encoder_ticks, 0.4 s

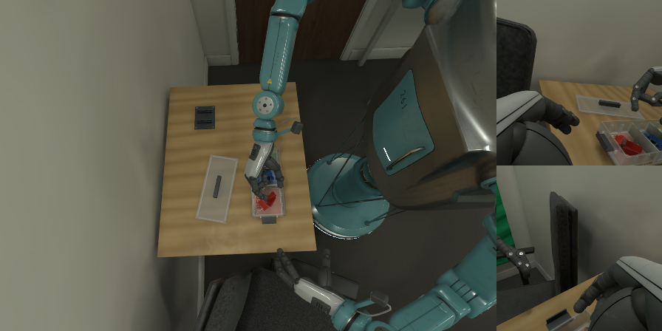R joints 103 10 -126 90 17 4 135, 450 128 101, -44 56 -71, 79 62 0, 23, tips 15 20 124, 15 73 125, 6 44 74. L joints -9 23 32 118 84 -77 9, 378 289 91, 1 -82 -57, -100 -1 0, 96, tips 15 12 123, 21 -106 124, 4 -106 125. Torso joints 264. Base. Camera 508 278 737, 1 -33 -94, -100 2 -1
3223,2163,616,3071,2240,2089,3579,23,15,20,124,15,73,125,6,44,74,1947,2307,2412,3395,3006,1174,2154,96,15,12,123,21,-106,124,4,-106,125,264,0,0,2048

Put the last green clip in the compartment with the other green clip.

3210,2179,644,3068,2238,2058,3570,23,16,20,124,15,73,125,6,44,74,1947,2307,2412,3396,3006,1174,2154,96,15,12,123,21,-106,124,4,-106,125,264,0,0,2048
